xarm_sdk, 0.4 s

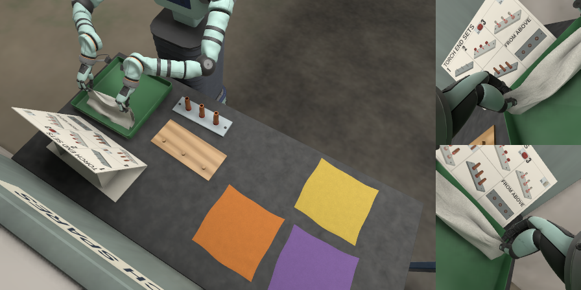R 608 -142 88, 13 -1 -99, 99 -3 13, 0, tips 14 34 103, 20 47 104, 4 46 105. L 614 66 89, 13 -1 -99, -99 3 -13, 0, tips 13 -35 104, 18 -45 105, 3 -45 104. Base. Camera 973 697 1028, -38 -19 -91, -48 88 2
right.set_servo_cartesian([608.1, -141.5, 88.2, 172.3, 0.1, 88.1])
right.set_gripper_position(1)
right.move_thumb(13.7, 34.0, 102.9)
right.move_index(19.8, 47.1, 104.5)
right.move_middle(3.8, 46.1, 104.5)
left.set_servo_cartesian([614.3, 65.6, 88.8, -172.3, -0.1, -91.7])
left.set_gripper_position(0)
left.move_thumb(12.8, -34.5, 103.5)
left.move_index(17.9, -44.7, 105.4)
left.move_middle(2.5, -45.1, 103.8)
base.move(0.0, 0.0, 0.0)

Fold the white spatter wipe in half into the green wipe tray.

right.set_servo_cartesian([583.0, -140.5, 64.6, 167.7, 0.1, 88.1])
right.set_gripper_position(0)
right.move_thumb(15.7, 55.2, 92.6)
right.move_index(16.9, 33.2, 98.0)
right.move_middle(4.0, 38.1, 100.4)
left.set_servo_cartesian([590.5, 66.0, 65.2, -167.6, -0.3, -91.7])
left.move_thumb(16.2, -58.6, 91.5)
left.move_index(16.4, -27.2, 97.2)
left.move_middle(3.4, -38.8, 100.7)
base.move(-0.1, -0.1, 0.0)
